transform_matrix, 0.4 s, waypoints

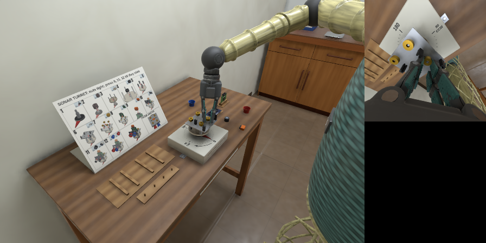R 568 -213 148, -13 23 -96, -88 -47 0, 18. Base. Camera 238 427 648, 47 -65 -59, -81 -58 0
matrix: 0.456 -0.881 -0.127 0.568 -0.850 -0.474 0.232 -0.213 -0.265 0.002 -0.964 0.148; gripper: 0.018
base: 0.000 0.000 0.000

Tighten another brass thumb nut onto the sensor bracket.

matrix: 0.456 -0.881 -0.127 0.568 -0.849 -0.473 0.233 -0.213 -0.265 0.002 -0.964 0.149; gripper: 0.033
